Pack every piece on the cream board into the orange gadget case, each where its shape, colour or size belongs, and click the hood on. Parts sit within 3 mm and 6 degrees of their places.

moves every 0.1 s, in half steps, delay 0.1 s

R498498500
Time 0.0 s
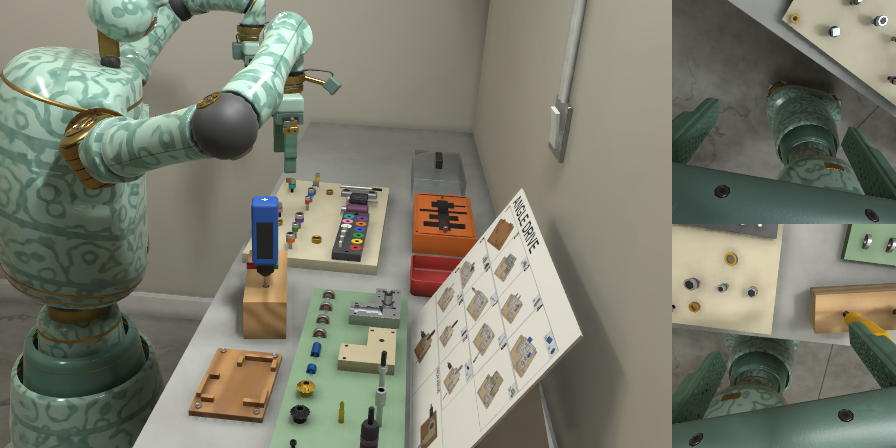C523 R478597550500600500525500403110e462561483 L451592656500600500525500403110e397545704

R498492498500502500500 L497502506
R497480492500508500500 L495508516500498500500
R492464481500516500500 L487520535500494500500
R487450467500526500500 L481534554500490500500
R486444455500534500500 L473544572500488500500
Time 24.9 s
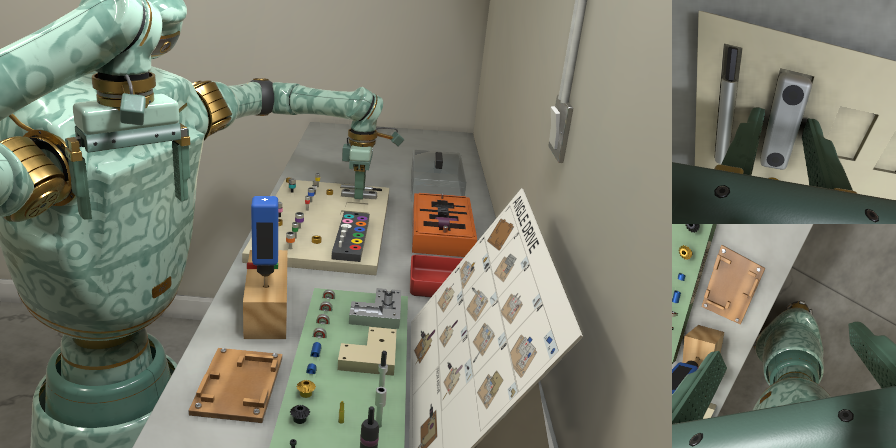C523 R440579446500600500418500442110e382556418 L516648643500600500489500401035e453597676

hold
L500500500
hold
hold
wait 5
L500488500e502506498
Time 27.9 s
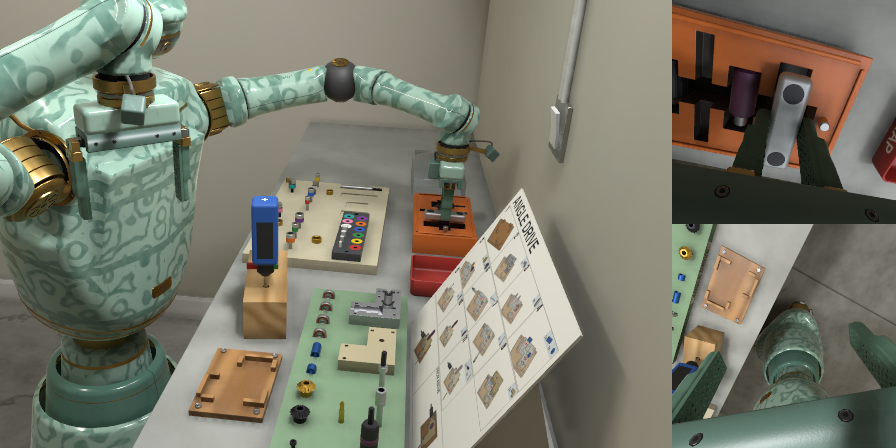C523 R440579446500600500418500442110e382556418 L562640591499600501491501400025e502575630

L500508502
hold
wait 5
L498496500
hold
hold
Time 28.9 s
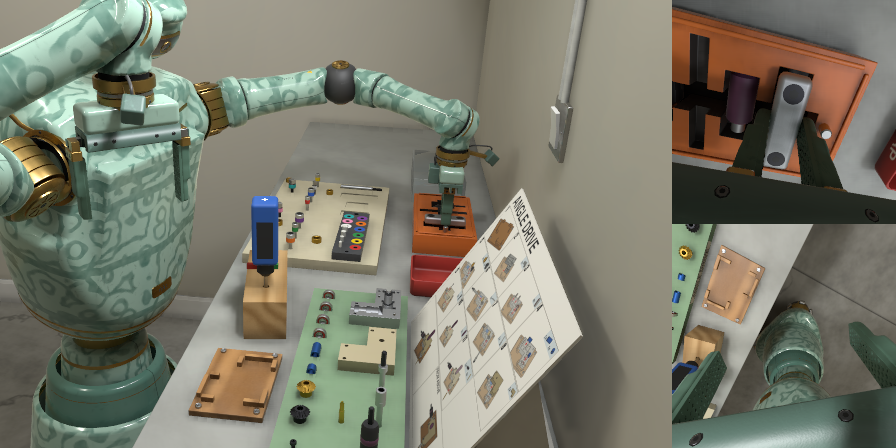C523 R440579446500600500418500442110e382556418 L562641591500600501491501400025e502576631

hold
L500502502
L500506502498502500500
L500510502
L498512502
L498516500
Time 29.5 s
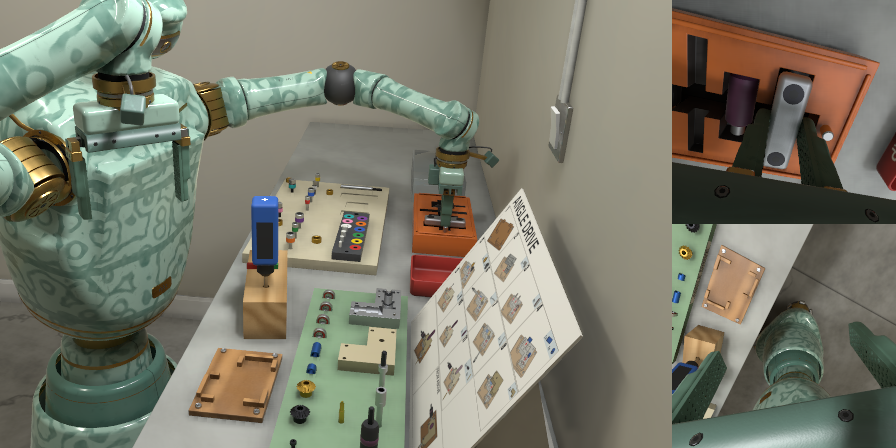C523 R440579446500600500418500442110e382556418 L562643592500600500490500400025e502577631

L500518500
L500514500
hold
L498500500
hold
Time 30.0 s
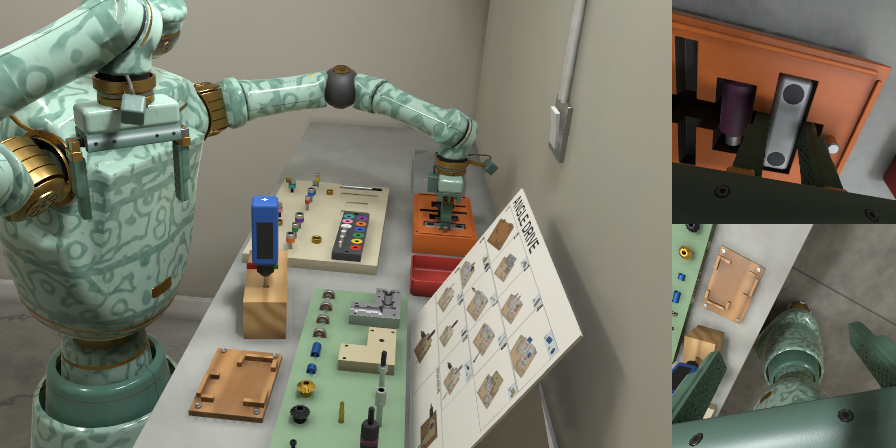C523 R440579446500600500418500442110e382556418 L562646591500600500490500400025e502578631

hold
L498500500500500500510
L498500500500500500504
hold
L500498502
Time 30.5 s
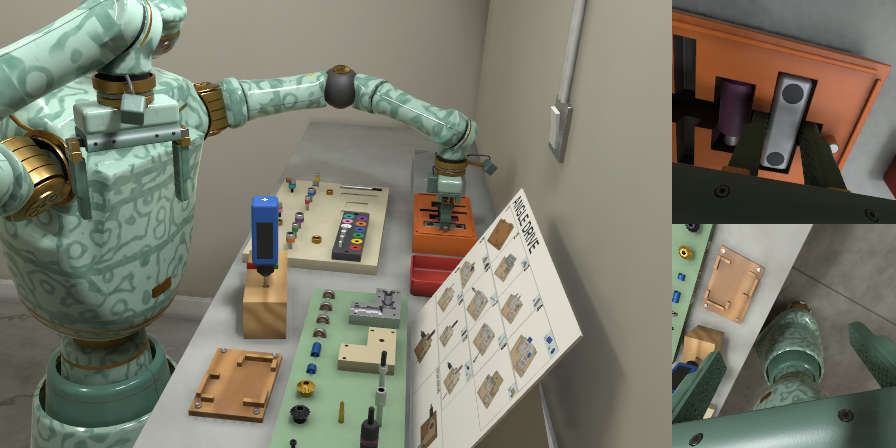C523 R440579446500600500418500442110e382556418 L562646591500600500490500400029e502578631

L500492502
L500480500
L498458500
L498438502
L493430511e491466509
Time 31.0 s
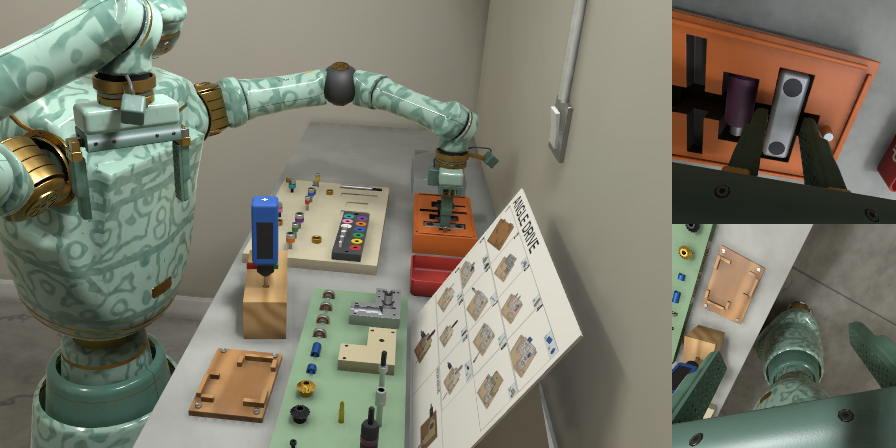C523 R440579446500600500418500442110e382556418 L562639592500600500490500400029e502575632

L482440524e484468525
L470460545
L458482564
L447498579500502502492
L442502587
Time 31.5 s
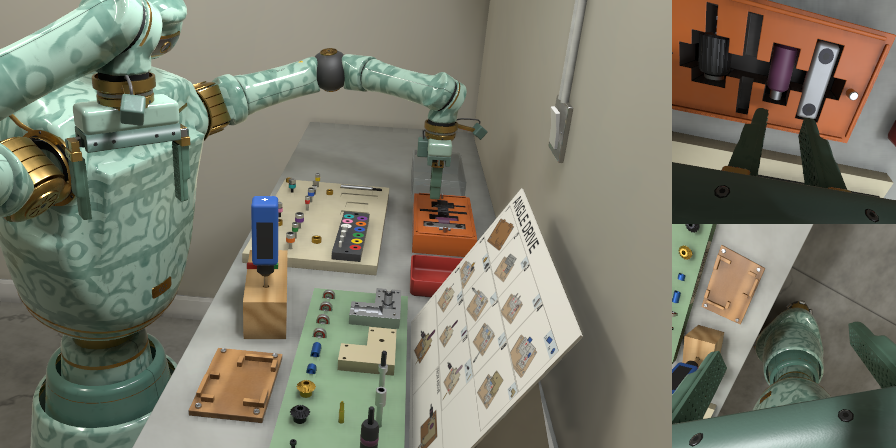C523 R440579446500600500418500442110e382556418 L553630604500600500490500401027e493572645

L438502591
L435504593
L437504595
L437502595
L437502593
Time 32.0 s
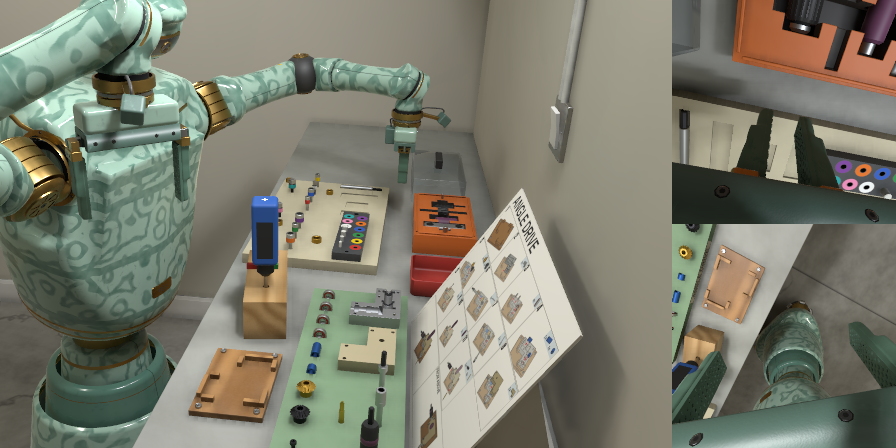C523 R440579446500600500418500442110e382556418 L537630627500600500490500401021e475581665

L437504593
L439504591502502500500
L442504587
L449508578e440550521
L458518562502500502500
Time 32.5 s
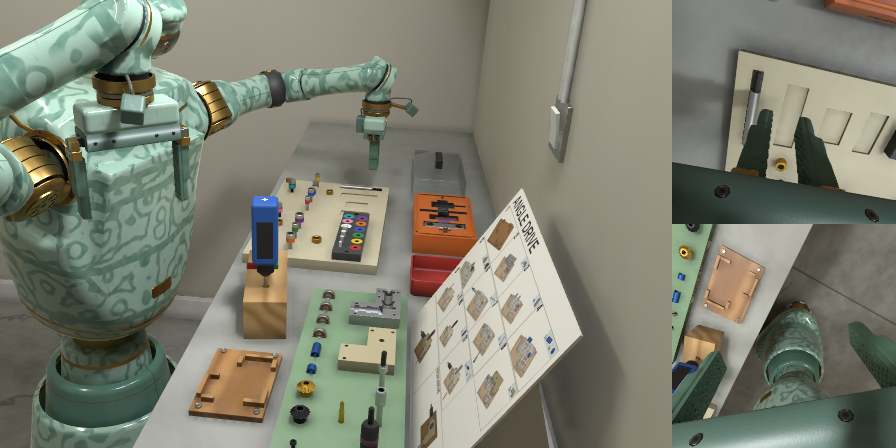C523 R440579446500600500418500442110e382556418 L522631650500600500489500401021e456594675

L472528540
L486528521
L495522510
L498512504
L498506502
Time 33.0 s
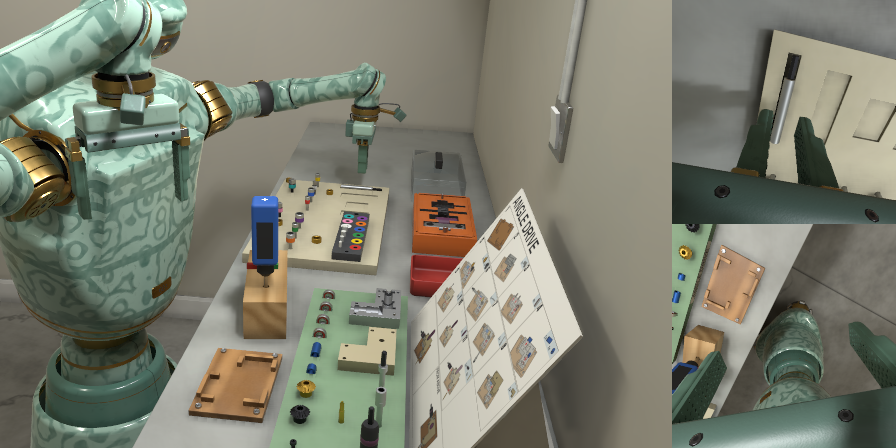C523 R440579446500600500418500442110e382556418 L518637655500600500489500401021e451598676

hold
hold
hold
L500510498
L500524498
L500538498500498502500
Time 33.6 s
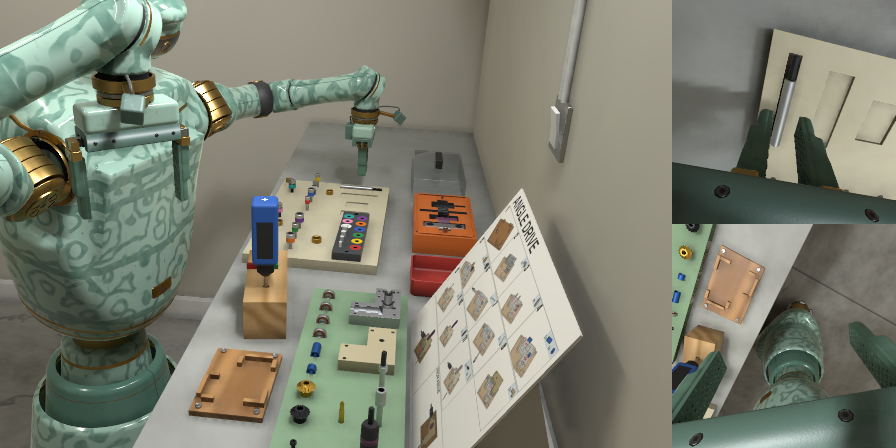C523 R440579446500600500418500442110e382556418 L518640655499600501489500401021e451599676

L500546500e494514499
L500538500e498516498
L500524500
L498512500
L498506500
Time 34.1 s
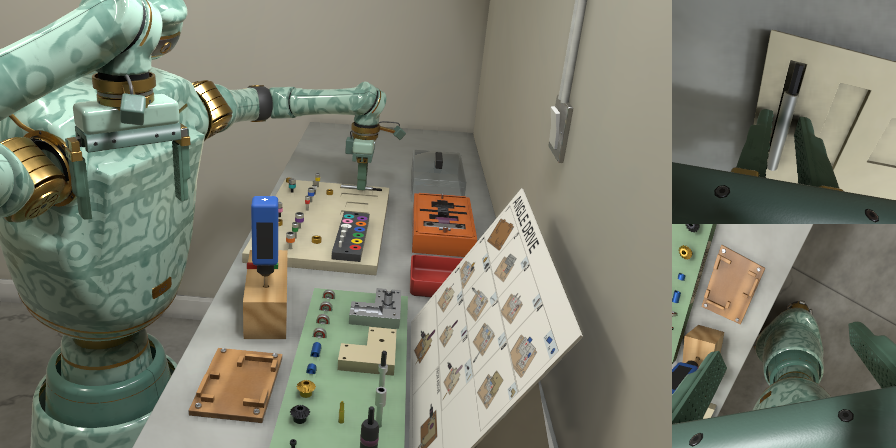C523 R440579446500600500418500442110e382556418 L518648655498600500489500401021e450601676

hold
L500500500
L500500500500500500479
hold
hold
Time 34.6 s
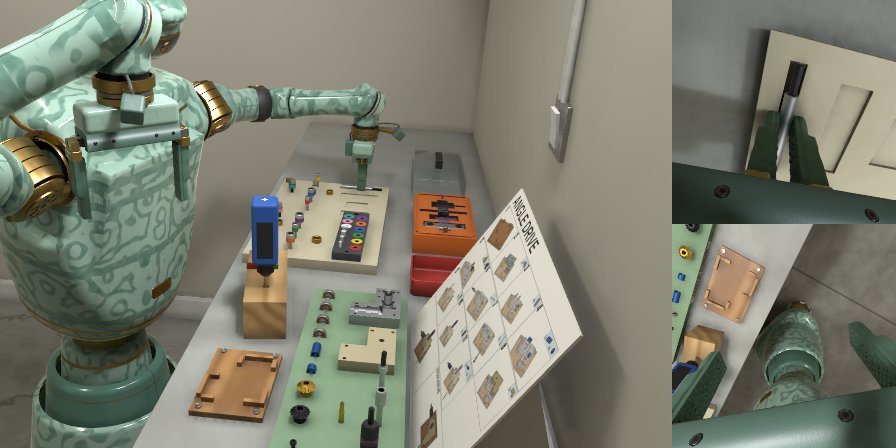C523 R440579446500600500418500442110e382556418 L518648655499600501489500401010e450601676

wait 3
L498486500
L500468500
L502442498
L507424493
L527432472
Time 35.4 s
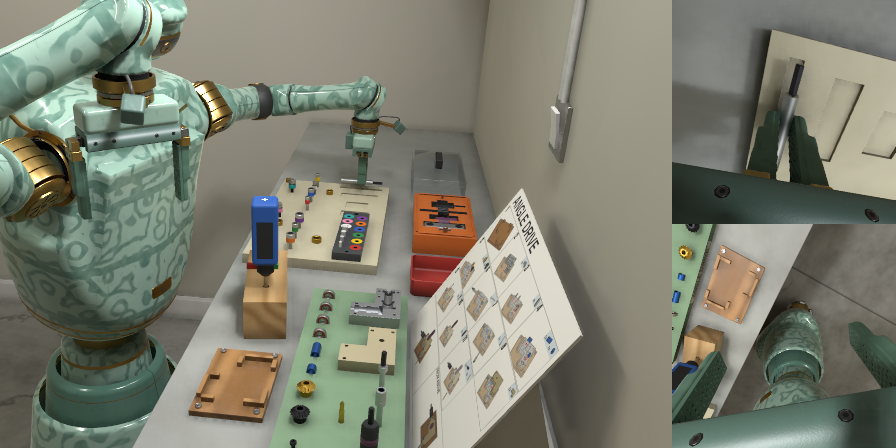C523 R440579446500600500418500442110e382556418 L518640655499600500489500401010e452597676

L547452452
L564476436
L573494424
L580502421500498498500
L582506419e583444445
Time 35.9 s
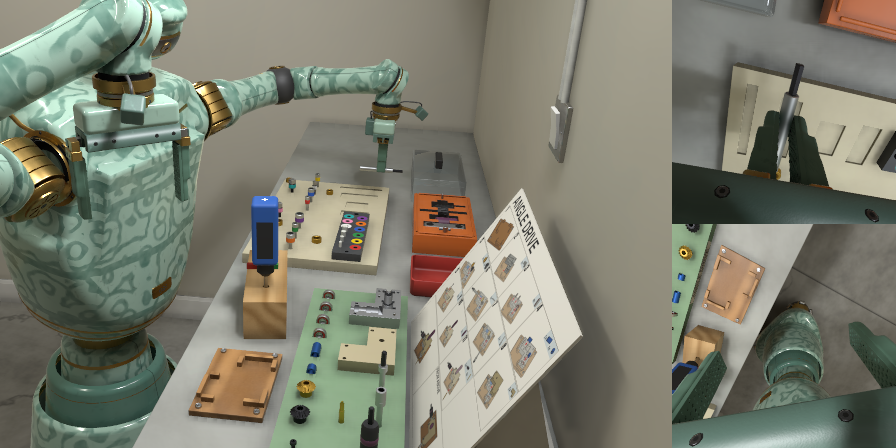C523 R440579446500600500418500442110e382556418 L533632640498600501490501401010e471584668

L582506417e580448435
L580504419e577458427
L580506421e574470418
L575506425e566482416
L564512436e553494425
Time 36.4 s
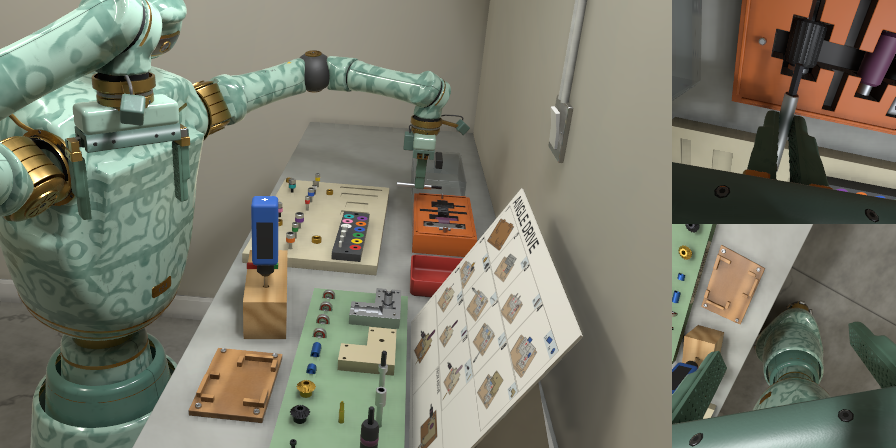C523 R440579446500600500418500442110e382556418 L554634620498600501490501400010e492574648

L549520450498498496500e540500439
L531526473
L513526489
L504520498
L500510500
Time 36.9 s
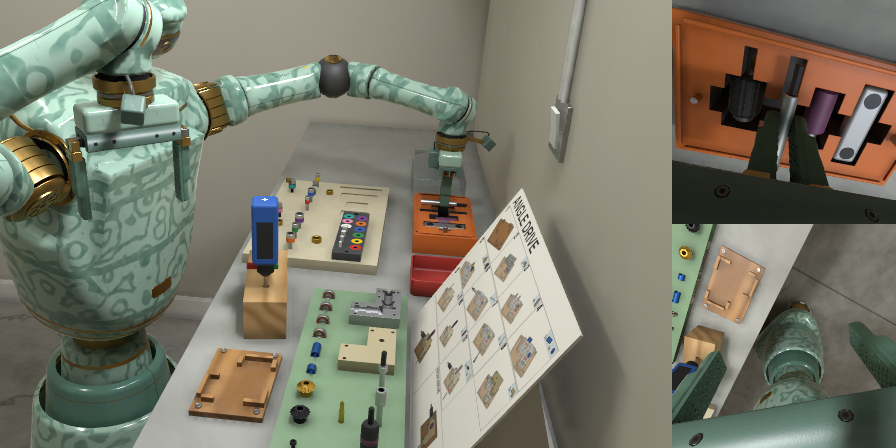C523 R440579446500600500418500442110e382556418 L564640611499600501491501400010e498575639

hold
hold
hold
L500502502
L500506504502502502500
L498508502
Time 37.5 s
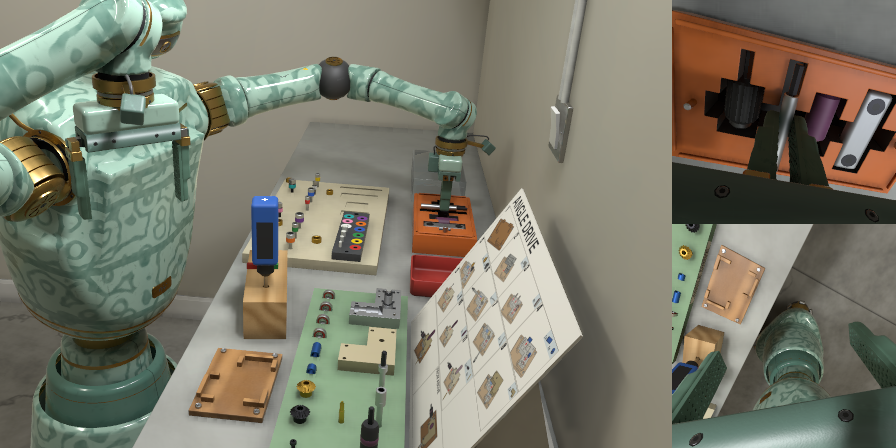C523 R440579446500600500418500442110e382556418 L564642611499600501491501400010e498576639

L498508500500500500500
L498512500
L500514502
L500512502
hold
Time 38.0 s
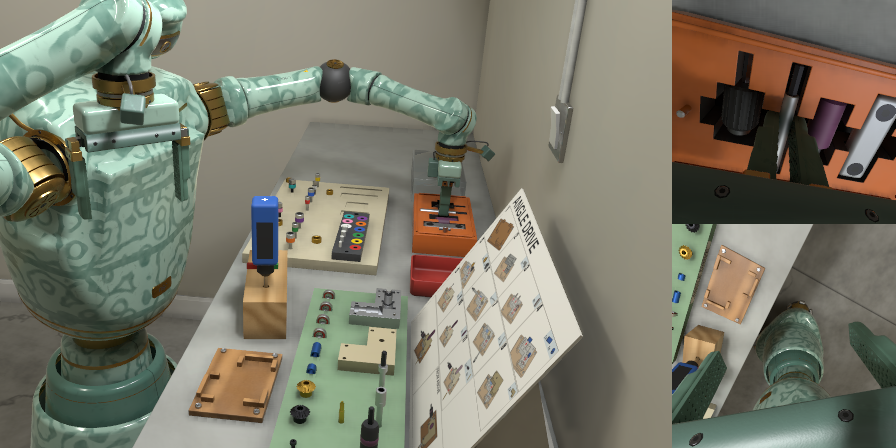C523 R440579446500600500418500442110e382556418 L564645611499600501491501400010e499577639

L498500500
hold
hold
L500500500500500500510
L500500500500500500505
hold
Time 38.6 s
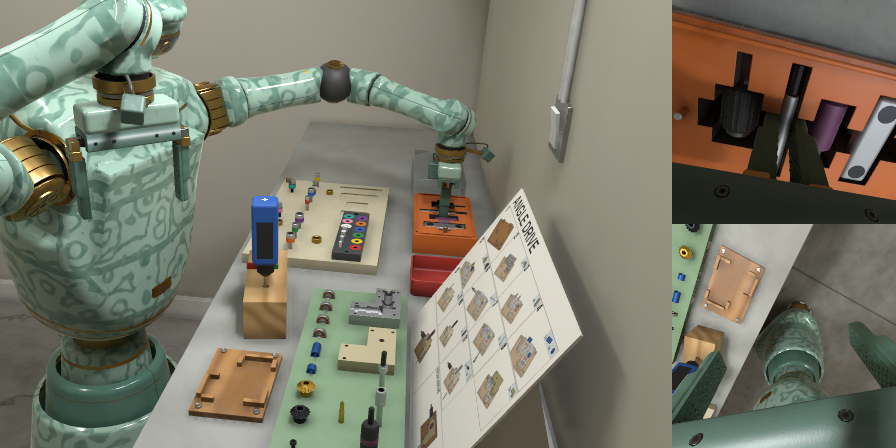C523 R440579446500600500418500442110e382556418 L564646611499600501491501400017e499577638

hold
L498496500
L498486500
L498472502
L498450502
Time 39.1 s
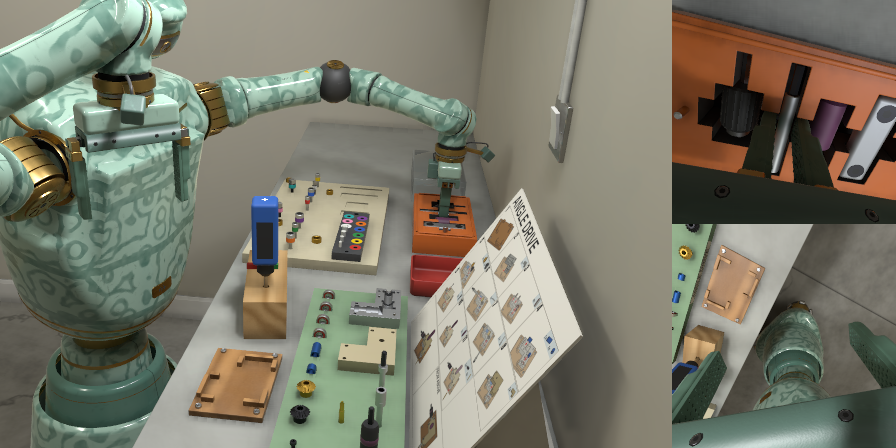C523 R440579446500600500418500442110e382556418 L564644611499600501491501400015e498576639

L496432500500504500500
L483436490500516500500
L465452483500528500500
L448476473500542500500
L437492466500552502540
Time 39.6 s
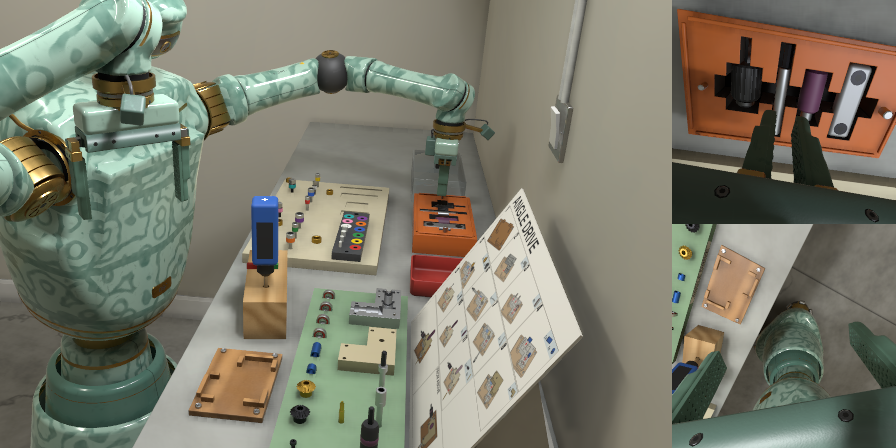C523 R440579446500600500418500442110e382556418 L560631609500600501480501402015e496572641

L429500461502560502540
L427502459500562502540
L425502459500564502523e486500523
L425502461500564502500e488500517
L425502459500564502500e493502513
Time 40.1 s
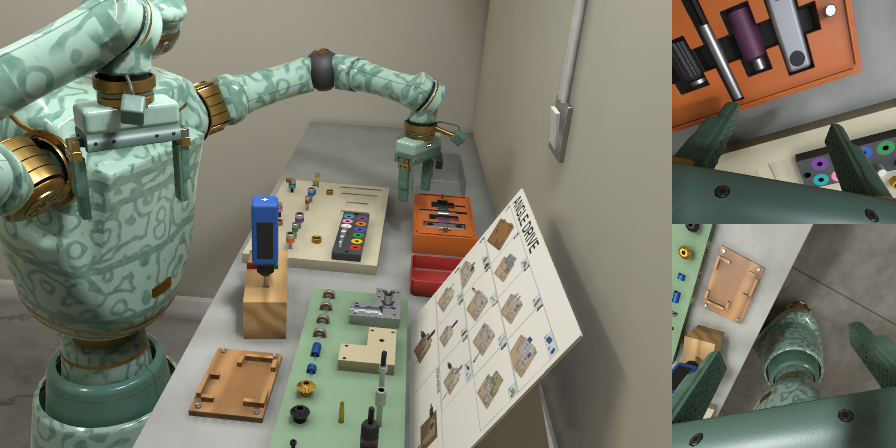C523 R440579446500600500418500442110e382556418 L541630598500600501430501428078e491572649

L425504459500564502500e493504509
L425504459500564502500
L425502459500564502500
L427502461500560502500
L431506464500558502500
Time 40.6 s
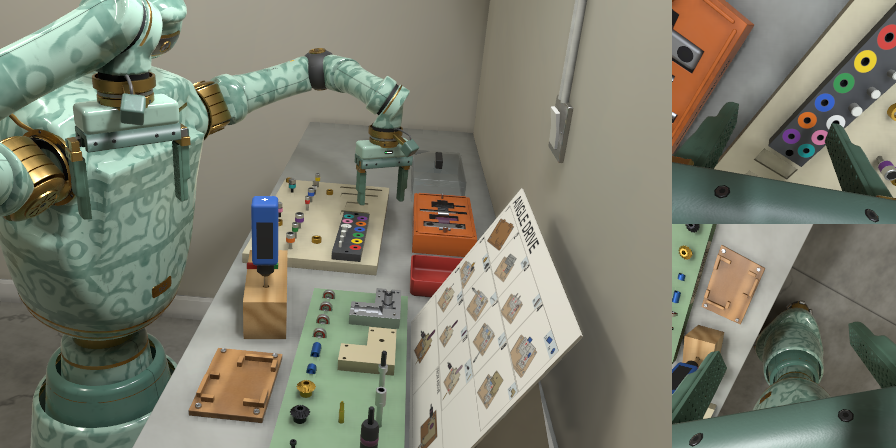C523 R440579446500600500418500442110e382556418 L523630587500600501403500477078e490573650

L443516469500548502500
L456524476500536502500
L475526486498520502500
L488524495498510502500
L496516500
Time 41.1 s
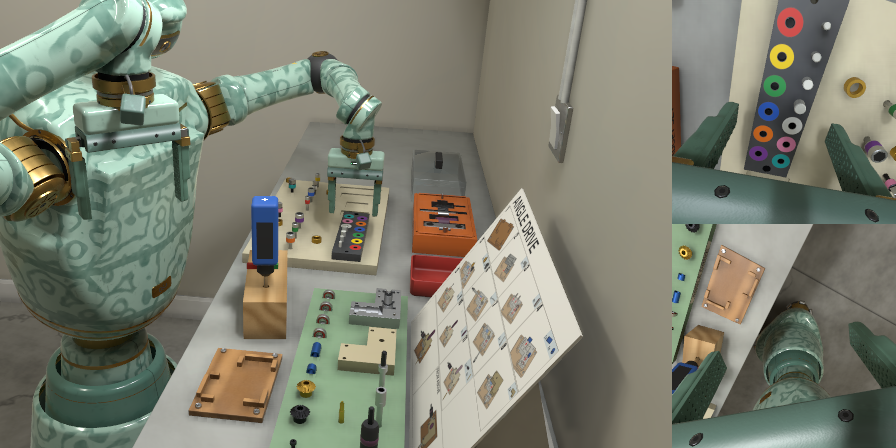C523 R440579446500600500418500442110e382556418 L512635580499600501401499510078e491575649

L498510500
hold
hold
hold
L500508500500500498500
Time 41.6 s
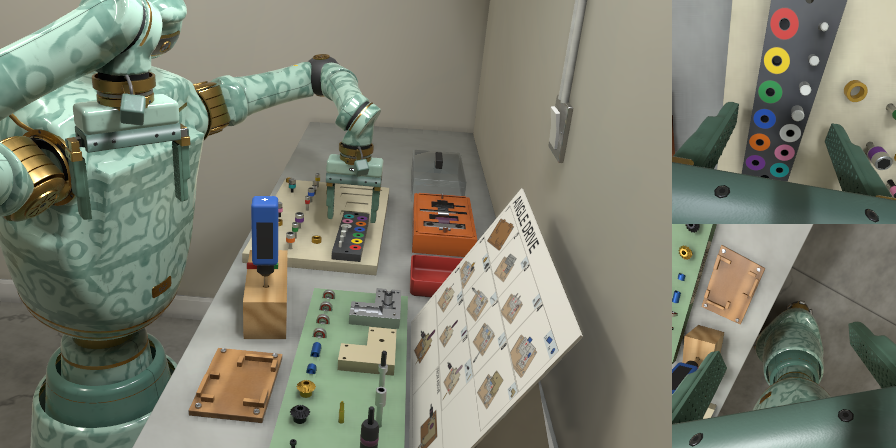C523 R440579446500600500418500442110e382556418 L511637580499600501401499511078e492576649

L502522500
L502536500
L502544500
L500536500
L500524500
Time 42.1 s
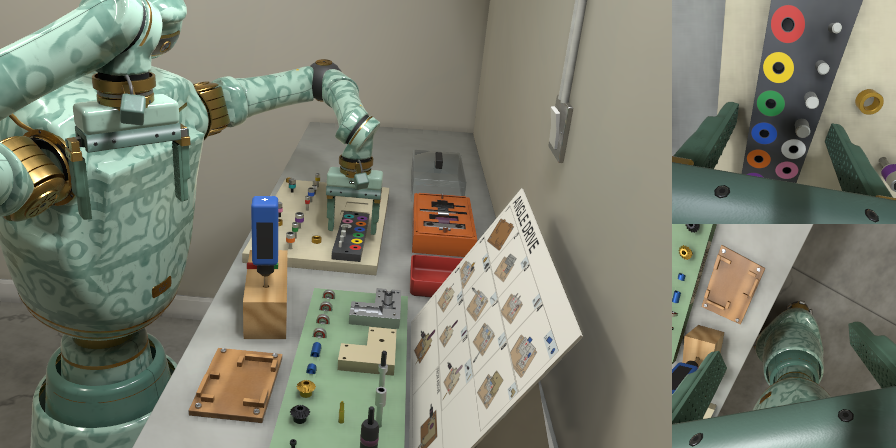C523 R440579446500600500418500442110e382556418 L512646580499600501401499511078e493580648

L500512500
hold
L498502502
L498500502500500500460
L498498500500500500460
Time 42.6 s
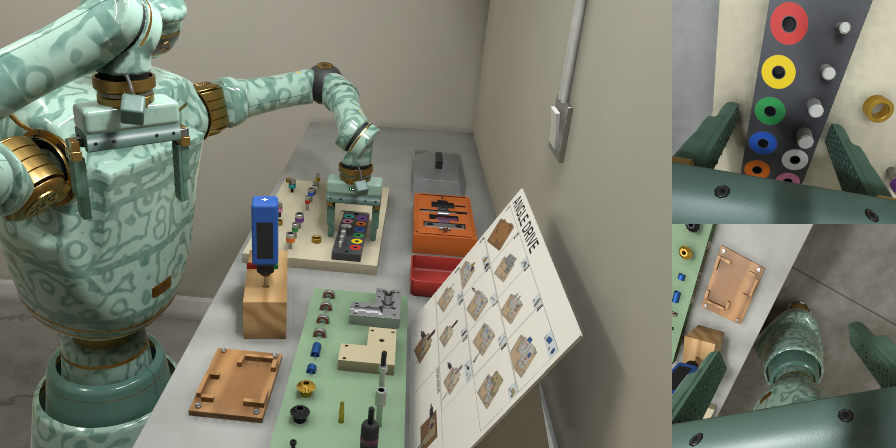C523 R440579446500600500418500442110e382556418 L512648580500600501401499511078e493580648

L500498500500500500460
L500500500500500500490
L500498500500500500490
L498498500500500500490
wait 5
L500484502
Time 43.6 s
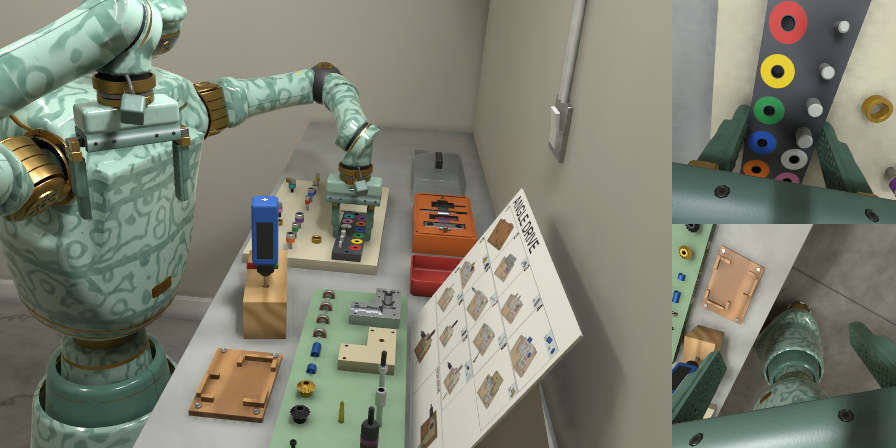C523 R440579446500600500418500442110e382556418 L512648580499600501401499511057e493580648

L500468502
L498442502
L500424502500496500500e494462499
L512428505500480500500
L523446510500458500500
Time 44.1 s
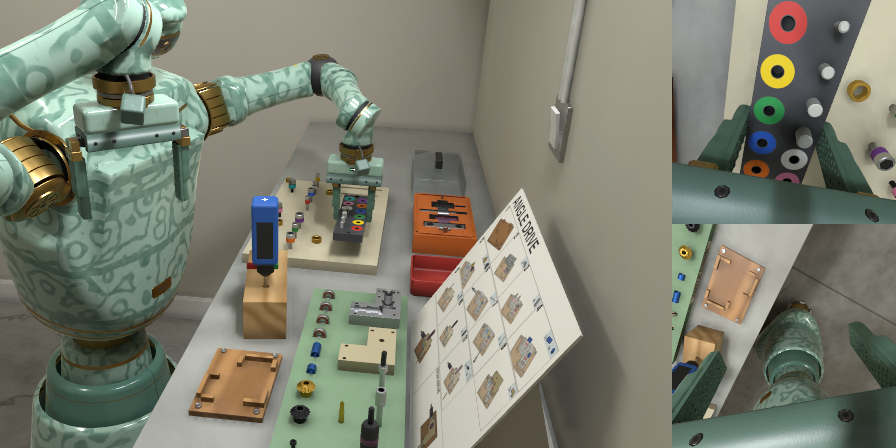C523 R440579446500600500418500442110e382556418 L513634581500600501400500505057e491574649

L535472517500438500500
L542490522500426500500
L546498522500418500500
L548498522500416498500
L546498522502416498500
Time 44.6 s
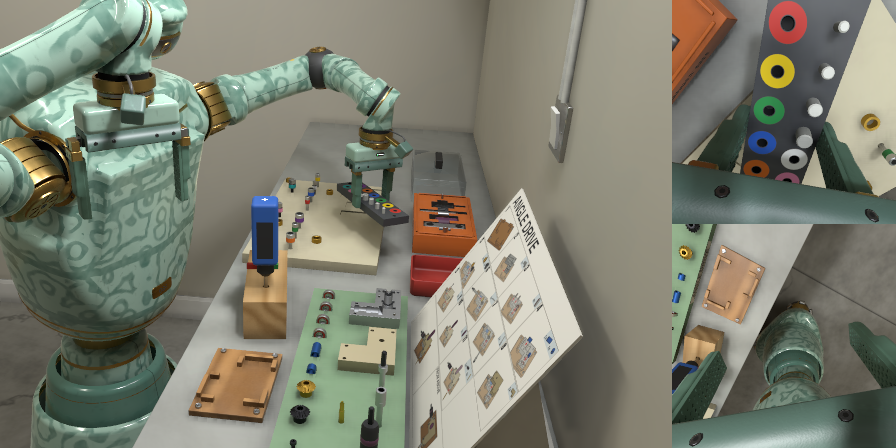C523 R440579446500600500418500442110e382556418 L524631586499600501418500443057e490572650

L546500524500416498500
L548500522500416498500
L548500522500416500500e501486494
L546498522500416500500e503484490
L546498522500416498500e503486490
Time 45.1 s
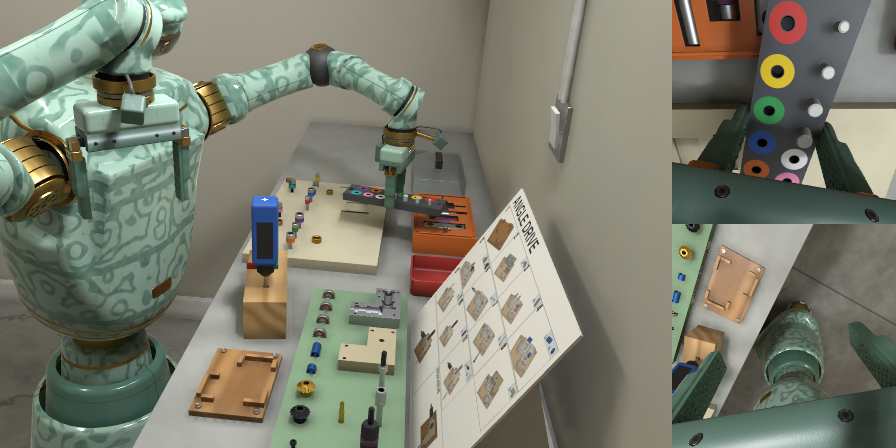C523 R440579446500600500418500442110e382556418 L536631592499600501481500402057e491569648

L546498524500416498500e509496487
L548498522500416498500e511504487
L548498522500416498500
L546500522500416498500
L546500522500416498500e511506487
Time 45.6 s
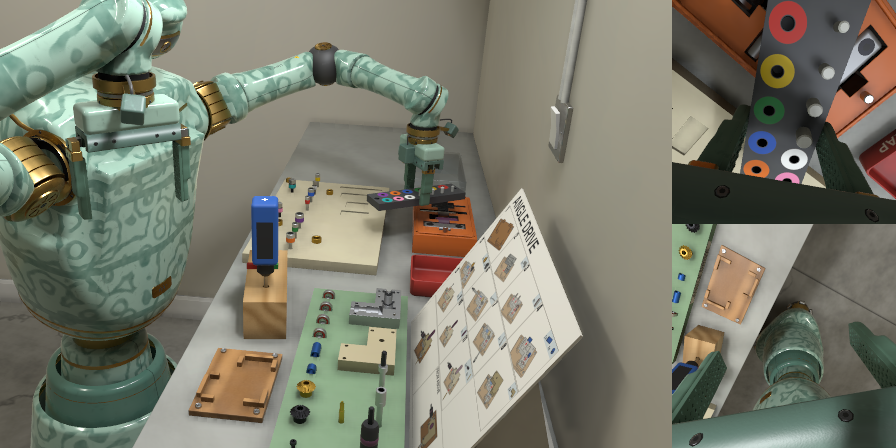C523 R440579446500600500418500442110e382556418 L548631599499600501554501416057e493568644

L548500522500416500500
L548500524500416500500e514506479
L546500522500420498500e512506477
L538508520500430498500
L531516515500442498500
